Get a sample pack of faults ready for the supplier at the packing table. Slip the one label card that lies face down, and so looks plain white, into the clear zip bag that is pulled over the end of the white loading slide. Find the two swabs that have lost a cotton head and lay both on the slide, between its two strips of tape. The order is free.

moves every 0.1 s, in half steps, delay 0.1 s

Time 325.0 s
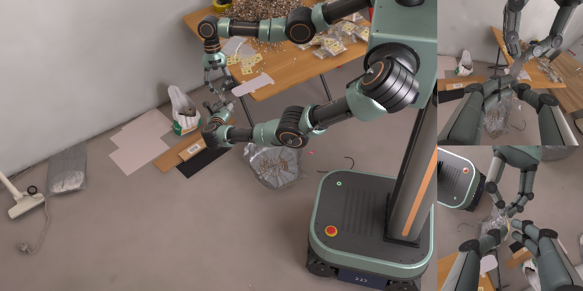C549 R473783570505595469401500484005t500488645i512509647m488510647e548722573 L476795560510530595587452506000t500509645i512496644m488496643e534740475

R505496499495510493500
R503496499493514489500
R503496499492516486500
R505496499494516487500
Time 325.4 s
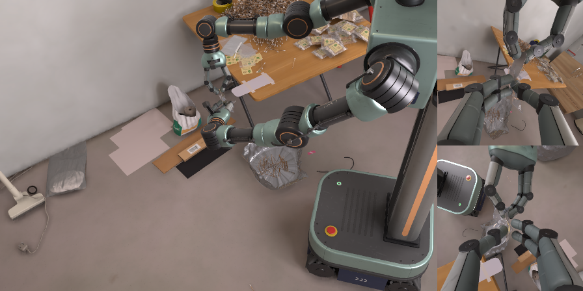C549 R473783570509593464401507492005t500488645i512509647m488510647e546718575 L476795560510530595587452506000t500509645i512496644m488496643e534740475

R508496498493512492500e480440514
R508496498496506495500
hold
R508496498
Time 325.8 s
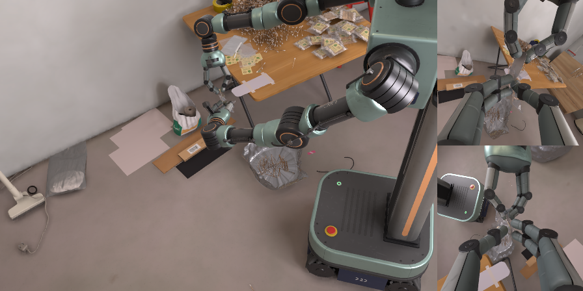C549 R474783570512591460401513499005t500488645i512509647m488510647e542706578 L476795560510530595587452506000t500509645i512496644m488496643e534740475

hold
Rt500507499i500495498m500495498
hold
Rm500495498
Rt500502499
hold
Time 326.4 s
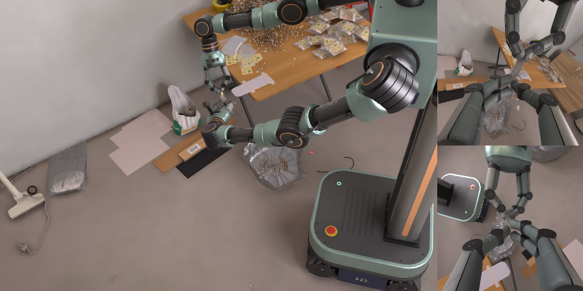C549 R474783570512591460401513499000t500493645i512506645m488507646e542706578 L476795560510530595587452506000t500509645i512496644m488496643e534740475

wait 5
Li500498502m500497502
hold
hold
hold
hold
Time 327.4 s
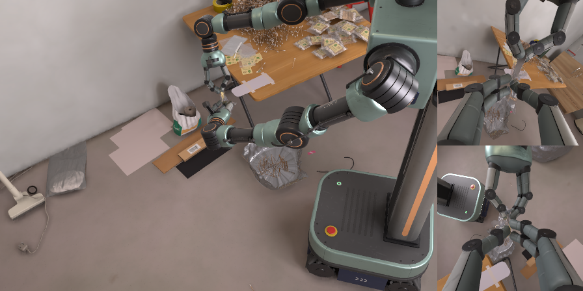C549 R474783570512591460401513499000t500493644i512506645m488506645e542706578 L476795560510530595587452506000t500508645i512494646m488494645e534740475

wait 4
Lt500501501i500498501m500497502
hold
Lm500497501
hold
hold
hold
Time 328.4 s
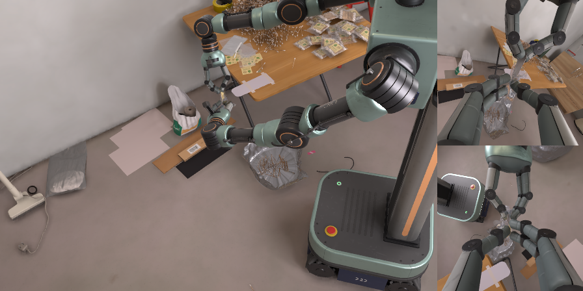C549 R474783570512591460401513499000t500493644i512506645m488506645e542706578 L476795560510530595587452506000t500509646i512492647m488490647e534740475

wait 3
L503494499500502504500
L502492501500502507500
L502492501502502508500
L502492501502502508500
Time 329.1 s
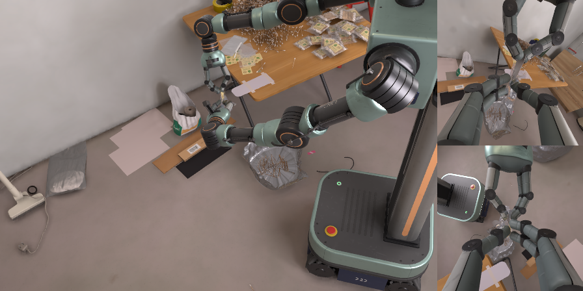C549 R474783570512591460401513499000t500493644i512506645m488506645e542706578 L476794560510530595589455505000t500509646i512492647m488490647e535740475

L502492501501502510500
L502492501499502509500
L502492501501502505500
hold
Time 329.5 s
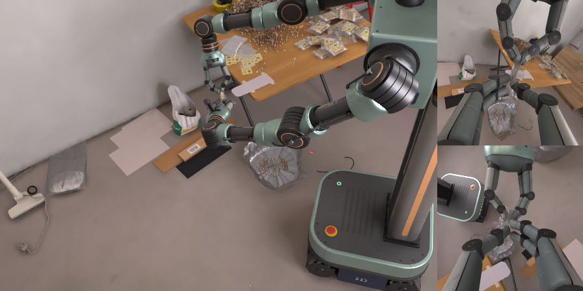C549 R474783570512591460401513499000t500493644i512506645m488506645e542706578 L475793561509530595592460504001t500509646i512492647m488490647e535741475

hold
hold
L503494499501502503500
L503492499500502507500
L503492499500502507500
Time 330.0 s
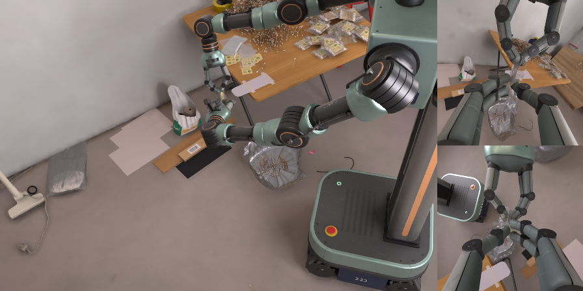C549 R474783570512591460401513499000t500493644i512506645m488506645e542706578 L475793561510530595592461502001t500509646i512492647m488490647e534740475

L504492500500502507500
L502492501500502507500
L502492501500502507500
hold
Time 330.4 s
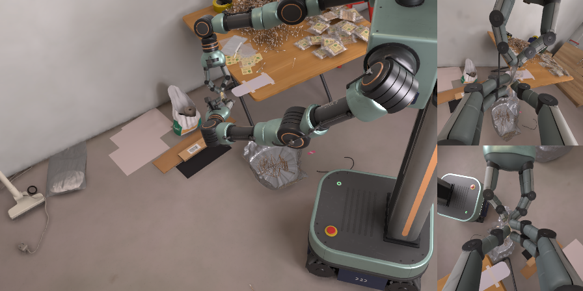C549 R474783570512591460401513499000t500493644i512506645m488506645e542706578 L475792561510530595594466501001t500509646i512492647m488490647e535741475

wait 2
L503496499
L503494499
hold
L503494499
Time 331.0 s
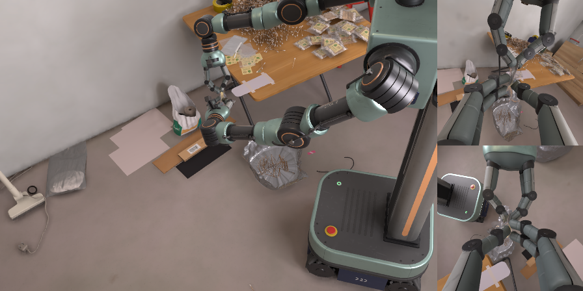C549 R474783570512591460401513499000t500493644i512506645m488506645e542706578 L475791561510530595595468501001t500509646i512492647m488490647e536741475

hold
hold
L503496499
hold
Li500502499m500502500
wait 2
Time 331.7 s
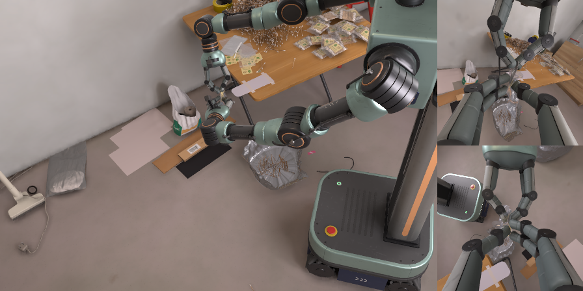C549 R474783570512591460401513499000t500493644i512506645m488506645e542706578 L475791562510530595595468501001t500509646i512492647m488490647e536741475

hold
hold
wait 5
Rt500495501i500504501m500504501
hold
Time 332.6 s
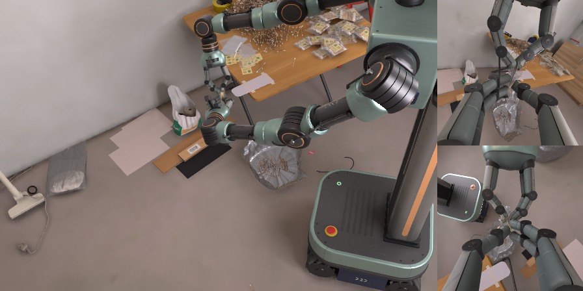C549 R474783570512591460401513499000t500493644i512506645m488506645e542706578 L475791562510530595595468501000t500509646i512493646m488492647e536741475

hold
hold
hold
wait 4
R504490500e504506500
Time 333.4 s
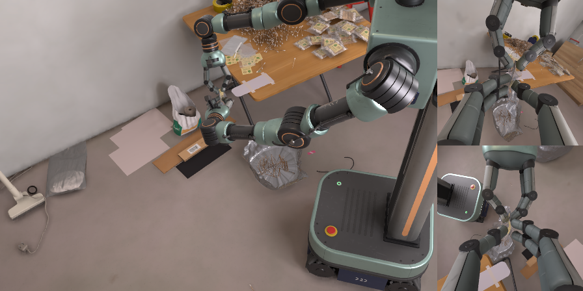C549 R474783570512591460401513499005t500488645i512510646m488510646e542706578 L475791562510530595595468501000t500509646i512493646m488492647e536741475

R504484505e507512500
R504482505
R504484505
R503488502
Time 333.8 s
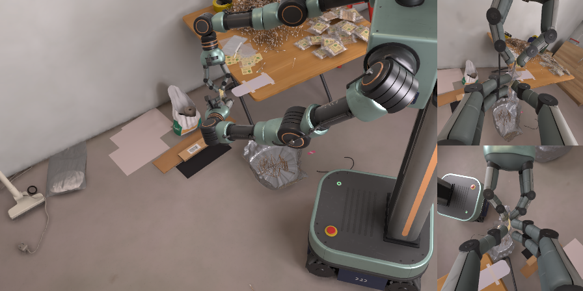C549 R473781570512591460401513499005t500488645i512510646m488510646e542707578 L475791562510530595595468501000t500509646i512493646m488492647e536741475

Re504508500
Re504510500
Re503502499
R505494499
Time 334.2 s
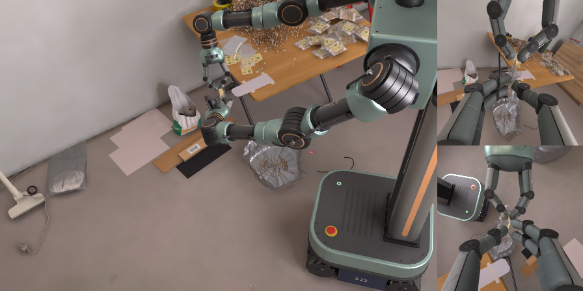C549 R473780571512591460401513499005t500488645i512510646m488510646e542708578 L475791562510530595595468501000t500509646i512493646m488492647e536742475

hold
Rt500503500i500493497m500493497
hold
hold
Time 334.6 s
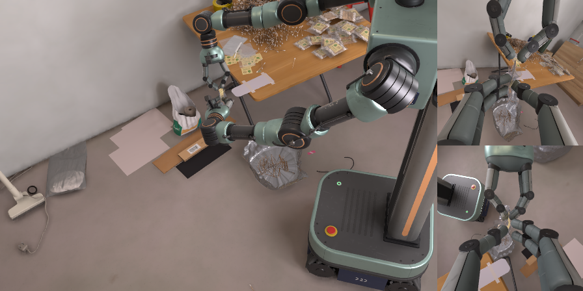C549 R473780571512591460401513499003t500488645i512509646m488509646e542707578 L475791562510530595595468501000t500509646i512493646m488492647e536742475

hold
hold
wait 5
R506500497e497482501
R507502495e492466502
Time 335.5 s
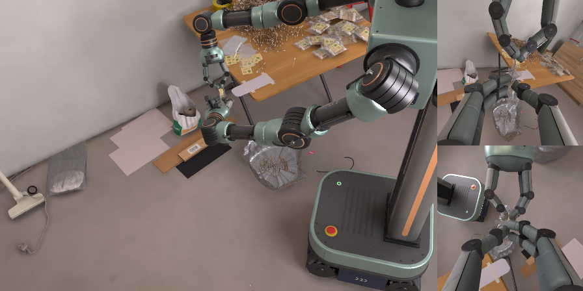C549 R473780571512591460401513499000t500491645i512503643m488503643e542707578 L475791562510530595595468501000t500509646i512493646m488492647e536742475

R506502494e501492498
R507502495e509530496 Le493492500
R509504496e512532495
R509504496e505514499
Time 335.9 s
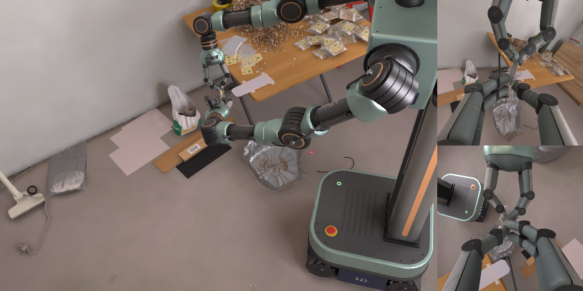C549 R473781570512591460401513499000t500491645i512503643m488503643e542706578 L475791561510530595595468500000t500509646i512493646m488492647e536741475

Re502502497
hold
hold
hold
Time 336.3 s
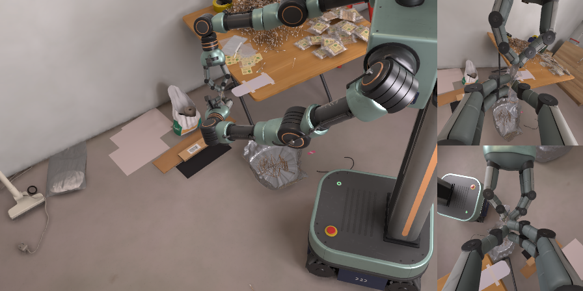C549 R474782570512591460401513499000t500491645i512503643m488503643e542708578 L475791562510530595595468501000t500509646i512493646m488492647e536741475

Li500499501m500499500
hold
hold
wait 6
R505498496
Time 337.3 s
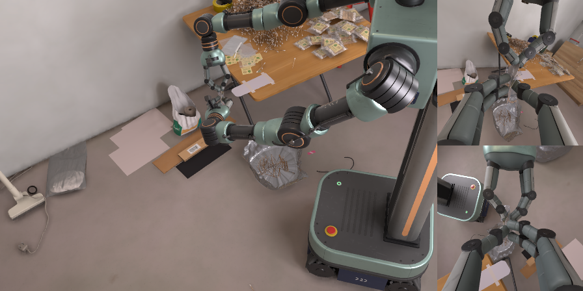C549 R474782570512591460401513499000t500491645i512503643m488503643e542708578 L475791562510530595595468501001t500509646i512492647m488490647e536741475

R505500496
R506500497
R508502498
hold
